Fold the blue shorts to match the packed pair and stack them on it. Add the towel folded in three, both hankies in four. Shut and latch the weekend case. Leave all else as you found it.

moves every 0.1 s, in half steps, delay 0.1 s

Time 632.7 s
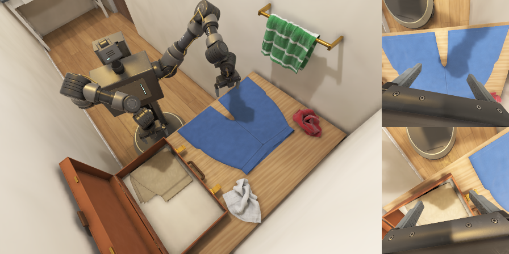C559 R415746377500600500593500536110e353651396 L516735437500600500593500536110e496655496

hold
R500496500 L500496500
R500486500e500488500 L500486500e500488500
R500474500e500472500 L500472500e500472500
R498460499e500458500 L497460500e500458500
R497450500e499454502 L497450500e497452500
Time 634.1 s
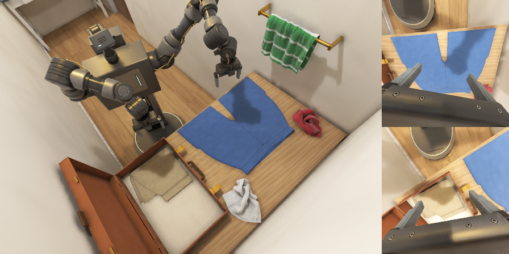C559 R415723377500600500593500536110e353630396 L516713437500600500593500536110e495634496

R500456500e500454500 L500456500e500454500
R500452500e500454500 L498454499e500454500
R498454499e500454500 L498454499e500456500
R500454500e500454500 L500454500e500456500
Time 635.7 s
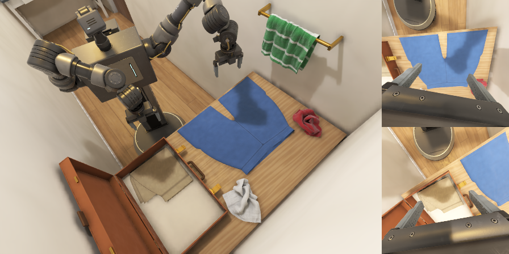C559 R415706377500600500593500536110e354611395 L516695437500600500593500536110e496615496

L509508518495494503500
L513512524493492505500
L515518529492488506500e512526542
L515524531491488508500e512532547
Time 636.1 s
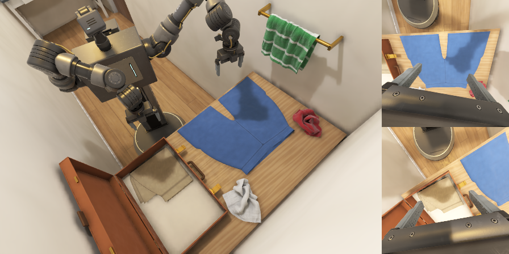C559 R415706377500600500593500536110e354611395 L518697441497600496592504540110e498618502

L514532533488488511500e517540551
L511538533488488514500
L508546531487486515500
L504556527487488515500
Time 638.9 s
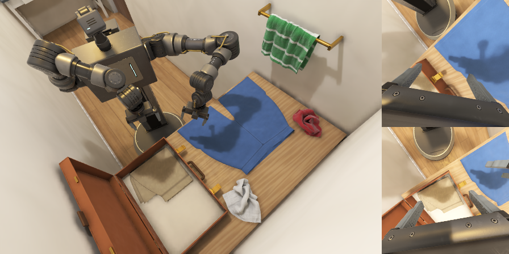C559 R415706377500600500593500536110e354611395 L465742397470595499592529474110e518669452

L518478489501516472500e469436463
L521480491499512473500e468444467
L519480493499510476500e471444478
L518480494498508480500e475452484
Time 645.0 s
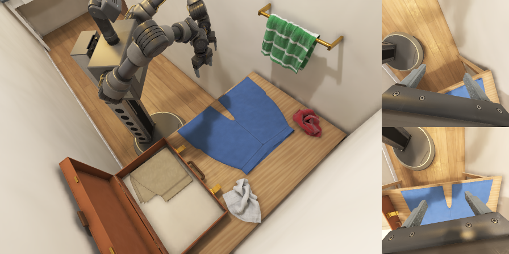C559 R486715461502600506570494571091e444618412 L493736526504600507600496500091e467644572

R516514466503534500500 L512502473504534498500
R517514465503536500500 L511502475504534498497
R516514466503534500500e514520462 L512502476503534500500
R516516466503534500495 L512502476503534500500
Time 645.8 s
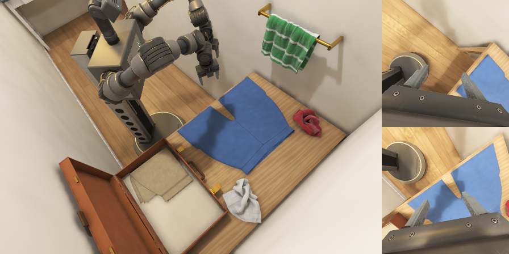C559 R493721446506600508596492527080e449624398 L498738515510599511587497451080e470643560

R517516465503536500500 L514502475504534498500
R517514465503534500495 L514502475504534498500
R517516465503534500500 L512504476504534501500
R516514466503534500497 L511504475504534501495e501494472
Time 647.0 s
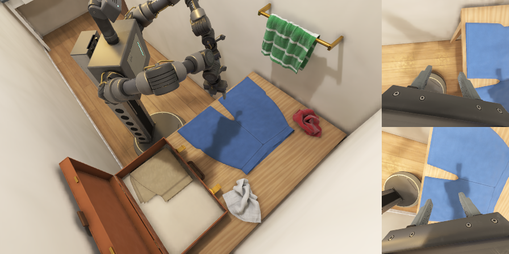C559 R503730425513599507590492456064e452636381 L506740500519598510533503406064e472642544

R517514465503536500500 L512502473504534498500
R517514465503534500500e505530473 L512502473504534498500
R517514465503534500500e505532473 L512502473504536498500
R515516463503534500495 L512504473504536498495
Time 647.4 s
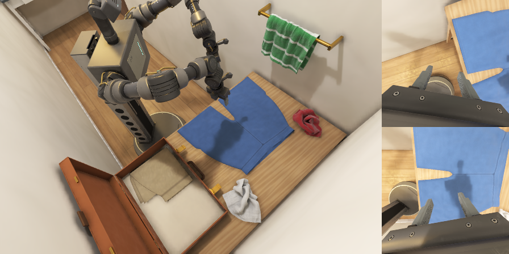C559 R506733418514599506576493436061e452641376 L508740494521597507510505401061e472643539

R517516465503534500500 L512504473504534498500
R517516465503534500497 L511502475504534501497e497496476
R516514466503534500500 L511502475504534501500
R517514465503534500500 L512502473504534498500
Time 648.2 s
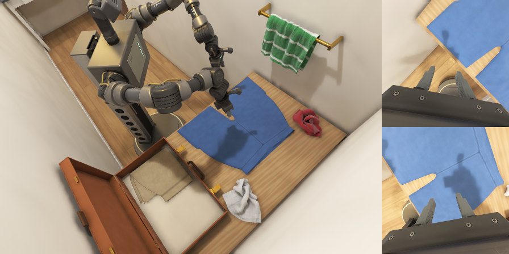C559 R513739405517599503541496409050e453649370 L513742485524597503466511407050e471643531

R504502493500508500500 L502500494500508500500
hold
hold
hold
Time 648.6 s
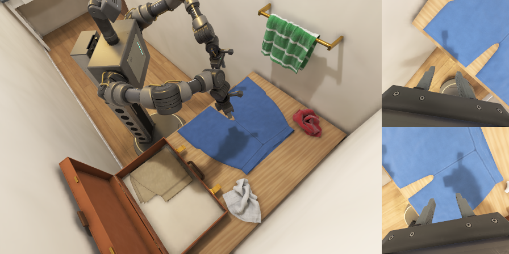C559 R513739403517599502536496407050e453650369 L513742483525597502461512408050e471643530

hold
B500500497
B501500487
B502500472
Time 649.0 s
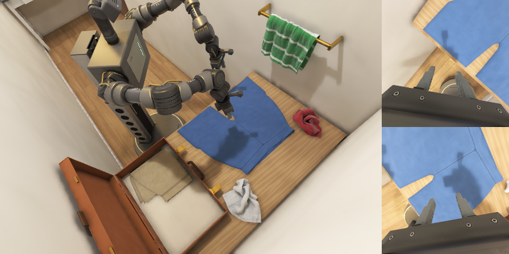C559 R513739403517599502536496407050e453650369 L513742483525597502461511409050e471643530

R498500496 L498500496 B503500456
B503500444
R496500492 B504500434
L498498496 B505500427
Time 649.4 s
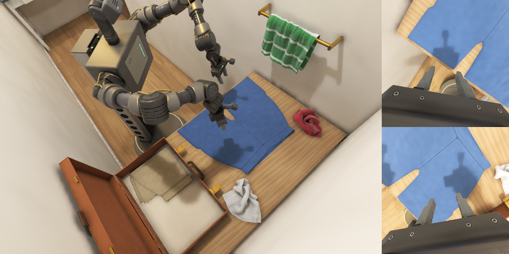C559 R503739383517599500523496403050e441650359 L514742463524597498450511414050e477643517

B505500423
B505500422
B505500426
B505500430
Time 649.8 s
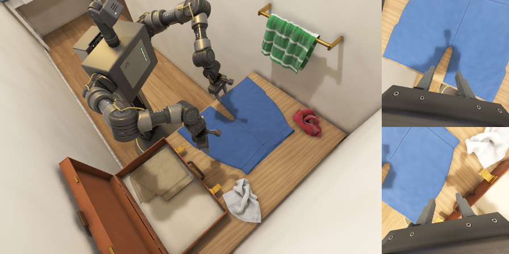C559 R481739354517599496502496400050e416650345 L509742430524597493432511427050e485643491

B504500439
B503500451
R502498504 L502500504 B502500465
B501500480
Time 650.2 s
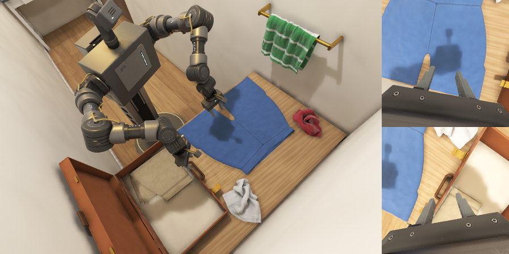C559 R460739336516598494485496401050e393650337 L500742406522597490421512439050e487643469

R503500505 L503500505 B503500493
R505500504 L503500505 B513500500
B528500501
B543500500
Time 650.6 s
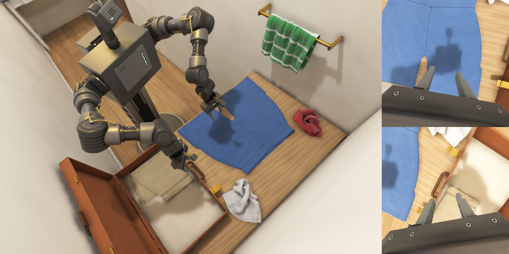C559 R460738334516598493483496402050e390650335 L501741403523597489420512441050e488643464

B553500500
B558500500
B558500499
B553500499
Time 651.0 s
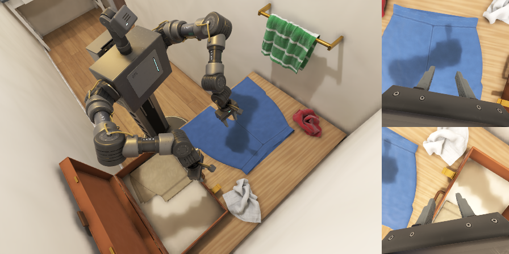C559 R479740320516599493483496402050e407650324 L520742389522597489420511441050e505643453

B544500500
B531500500
B516500500
B505500504
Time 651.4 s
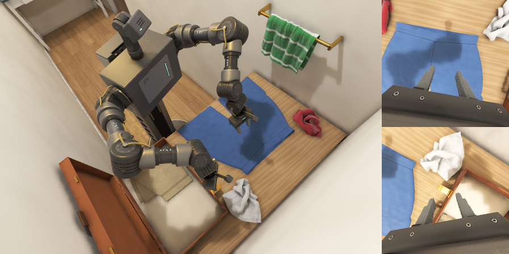C559 R492740310515599493483496402050e421650313 L533742379522597489420511441050e520643442

B500500514
B500500527
R505500504 L503500503 B502500540
L509504502 B503500551
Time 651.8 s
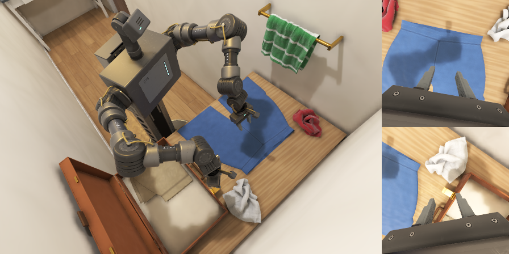C559 R497739315517598494488496401050e427650313 L535741386523597490423512438050e521643445

R506502502 B505500560
R500498503 B505500568
R499496504 L496498505 B505500573
B505500579
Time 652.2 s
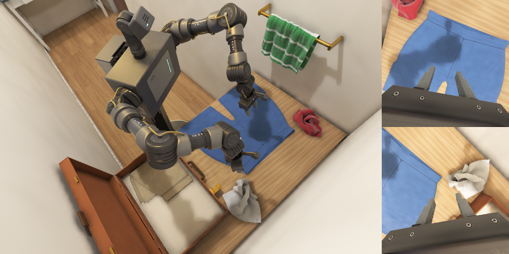C559 R523739333517599497505496400050e451650318 L547742410524597494435512425050e522643464

R500500503500498500500 L500500503 B505500582
R502500501 B505500583
B505500582
B506500580
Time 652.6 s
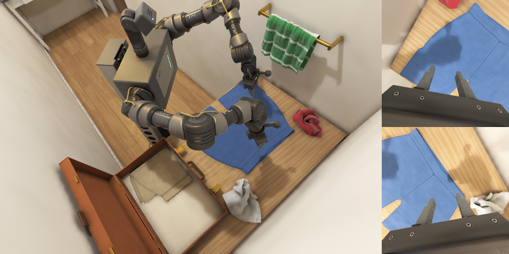C559 R546740360517599501526496404050e482650333 L555742440524597499451511413050e518643490

B505500576
B505500568
B504500561
B504500551
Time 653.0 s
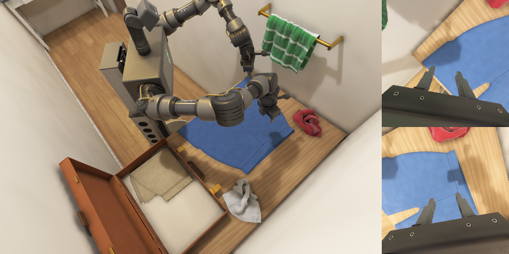C559 R566739396516599505548496413050e508650352 L555742476524597505473511404050e509643514

L500498497 B503500541
R498498496 L498498496 B502500529
B501500517
R498500493500502500500 L500500494
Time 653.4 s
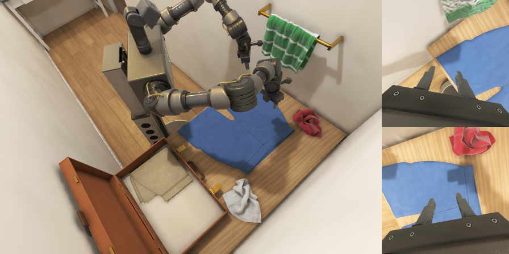C559 R572739414516599506558496418050e521650366 L553742492523597507484511402050e502643526

hold
hold
hold
hold
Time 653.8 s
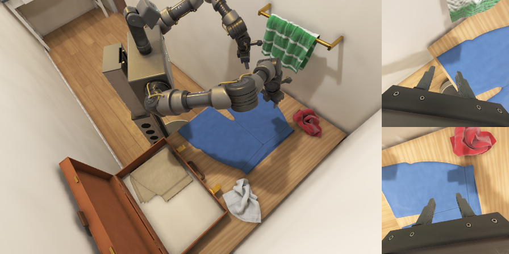C559 R572739413516599506557496418050e522650366 L553742491523597508484512402050e501643527

R507504495 L499502502
R515512489501500498500 L497506503498500499500
R527522481504498498500 L497514503497498497500
R535530474504498498500 L498518506494498498500
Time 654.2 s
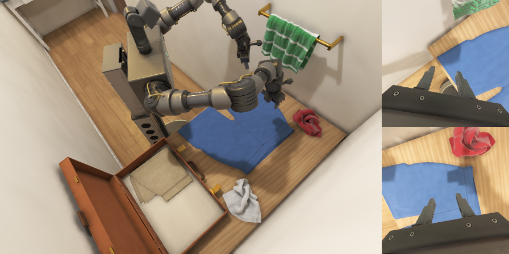C559 R573740413516598506557496418050e522651366 L552742492524597507484511402050e501643527

R543538471505498497500 L498526506493498496500
R546544471504496495500 L496530507493500496500
R546548471504496495500e510552488 L498536509494498495500
R545548472505496497500e511554491 L501538508494498495500
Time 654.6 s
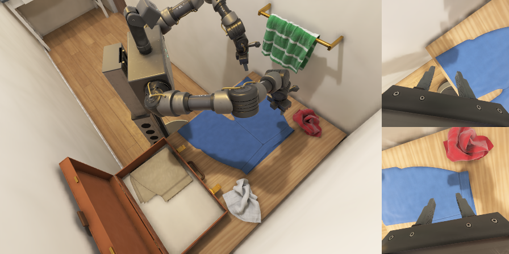C559 R582749406518598510559497419050e523657364 L552748493526597503486507401050e502647532

R542550475507498495500 L502544507493498496500
R539550478507496495500 L503546505493498496500e508544531
R536552483507496495500 L505546504491498495500e510554532
R533552486505496497500 L506548505494498495500e508556531
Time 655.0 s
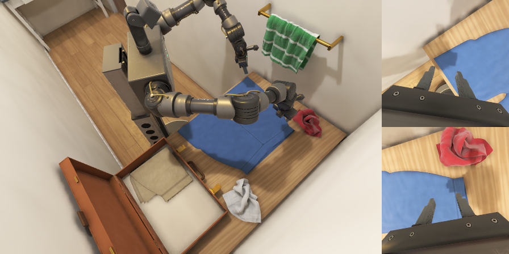C559 R590759401520597515561499421050e525667363 L552757494529596499488502401050e504653536

R532552488503498497500 L506552505495500496500e509556521
R530554489 L508556506e509562518
R529556491 L510560506
R525558492 L513564506
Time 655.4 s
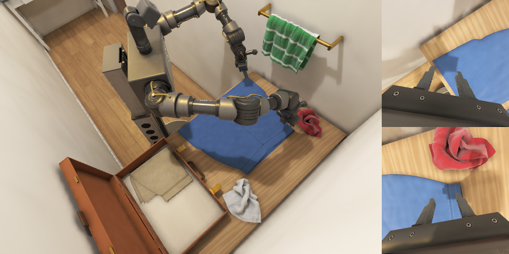C559 R597769399521596517562500422050e527676366 L554767495531595496488500401050e505665541

R521554494e504558529 L513564506
R515548497 L515556504e507556495
R511538499 L512544502e502552504
R508526499 L506532502
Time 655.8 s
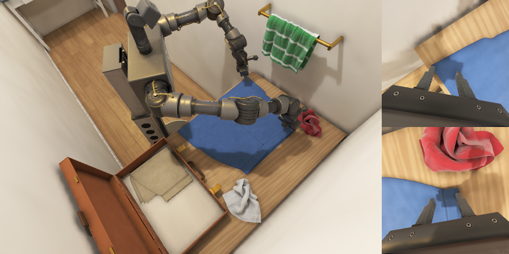C559 R601780398521596517562500422050e528687373 L557779496530595496488500401050e507676541

R504512501 L503516503
hold
hold
L498500499
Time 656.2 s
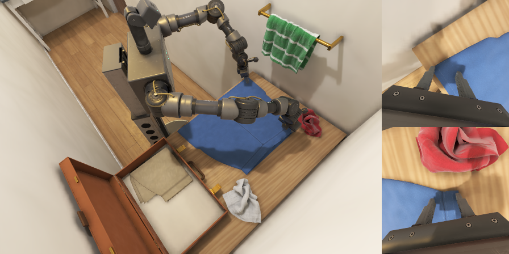C559 R602783398521596517562500422050e529691375 L557783497531595496488500401050e507681541

hold
R498504499 L498504499
R496510499 L497508495
R494512498 L497510495
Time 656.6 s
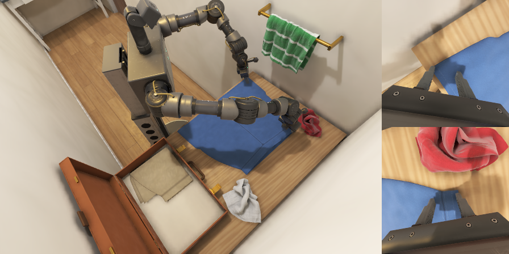C559 R601783398521596517562500422050e529691375 L557783497531595496488500401050e507681541

R497510500 L498508496
R500506500 L500506500
R500506503 L500506500
R502506501 L502506501
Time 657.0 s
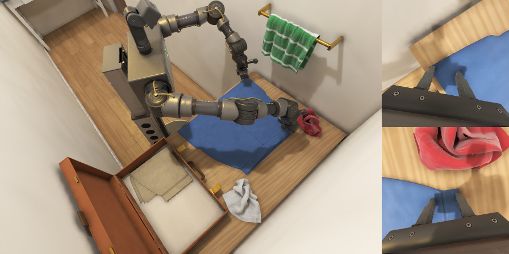C559 R601785398521596517562500422050e528692375 L557785496531595496488500401050e507683540

R502506501 L503506500
R502506501 L503506500
R502506501
R502506501500500500493 L502506501500500500493
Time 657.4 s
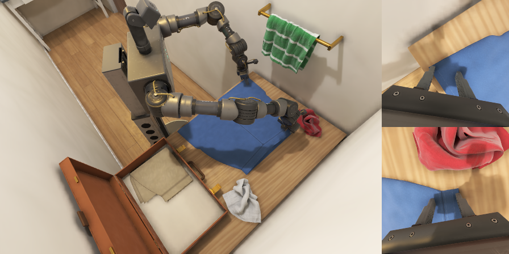C559 R601786398521596517562500421050e528693376 L557785496531595496488500401050e507684540

hold
hold
hold
hold
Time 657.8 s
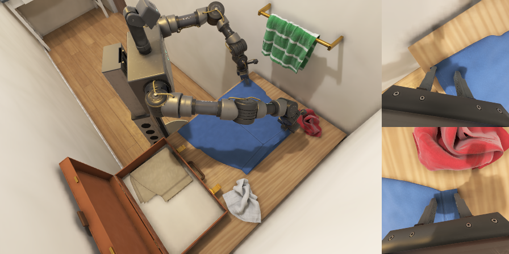C559 R601786398522596516562500421043e528693376 L557785496531595496488500401043e507684540

R502508501
R502508501500500500494 L502508501499500502493
hold
L500506500
R500506500502500501500
R500506500502500501493 L502508501500500500494
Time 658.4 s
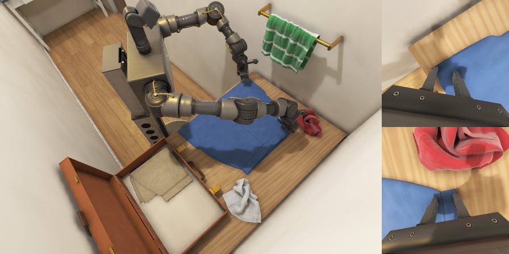C559 R601786398522596516562499421038e528693376 L557785496531595496488500401037e507684540

R502508501
L500506500
hold
R502508501500500500493 L500508500499500502494
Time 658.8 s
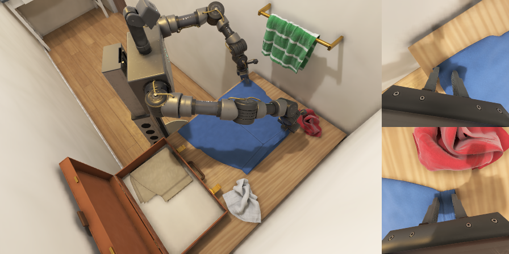C559 R601786398522596517562500421031e528693376 L557785496531595496488500401031e507684540

hold
R499506502
hold
R500508500502500501494 L500506500502500501493
